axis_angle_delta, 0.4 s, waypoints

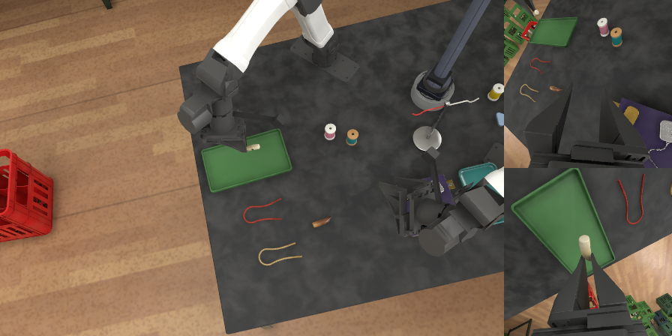R 439 -276 99, 22 11 -97, 76 60 25, 11. L 321 58 125, 3 -78 -63, -79 37 -49, 46. Camera 719 114 1128, -22 -31 -93, -62 78 -11

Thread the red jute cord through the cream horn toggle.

right position: -0.2 0.9 4.4; rotation: 0.98 0.12 -0.17 21.4; gripper: 0.8
left position: 3.8 -4.7 -1.0; rotation: 0.39 -0.74 -0.56 29.1; gripper: 3.7
